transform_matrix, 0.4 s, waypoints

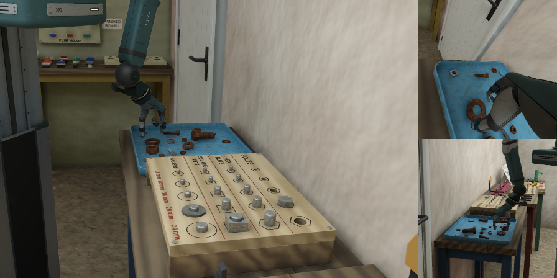R 181 367 50, -6 3 -100, 43 90 0, 42, tips 15 8 125, 15 86 126, 7 44 74. Base. Camera 817 -826 486, -32 89 -32, 93 36 5
matrix: -0.899 0.434 -0.056 0.181 0.434 0.901 0.025 0.367 0.061 -0.001 -0.998 0.050; gripper: 0.042; thumb: 0.015 0.008 0.125; index: 0.015 0.086 0.126; middle: 0.007 0.044 0.074
base: 0.000 0.000 0.000

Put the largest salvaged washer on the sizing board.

matrix: -0.901 0.430 -0.054 0.181 0.429 0.903 0.026 0.366 0.060 0.000 -0.998 0.020; thumb: 0.015 0.008 0.124
